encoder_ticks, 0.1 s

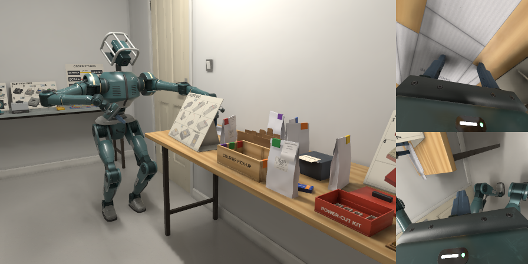R joints 65 68 -74 127 -78 50 -125, 365 -120 83, 7 70 -71, -8 -70 -71, 0. L joints 85 32 -96 32 -85 81 -165, 621 391 13, 1 0 -100, 25 -97 0, 75. Torso joints 277. Base. Camera 2134 -792 435, -79 56 -22, 58 81 0
2783,2821,1201,3492,1158,2615,625,0,3011,2408,955,2417,1082,2970,173,75,277,0,0,2048

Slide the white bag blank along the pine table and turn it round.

2784,2820,1202,3492,1159,2616,625,0,3015,2500,946,2586,1069,2955,298,75,277,0,0,2048
